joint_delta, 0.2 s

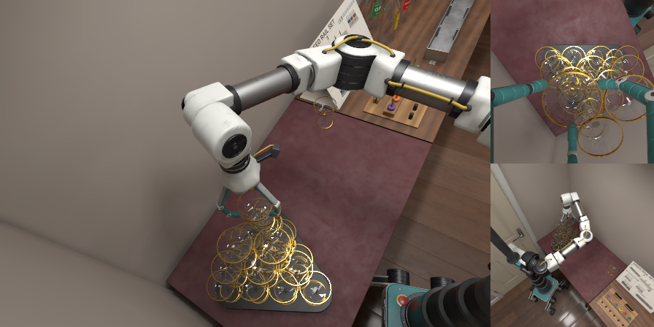R joints 93 28 -75 78 -91 107 130, 572 -76 395, -1 0 -100, -17 99 0, 81, tips 0 -46 199, 40 23 199, -41 24 199. Torso joints 413. Base. Camera 388 194 1069, 29 -47 -83, -95 -23 -20

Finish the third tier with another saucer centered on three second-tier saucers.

R501488499490497495501485t500515498i479489496m522489496 B500500500
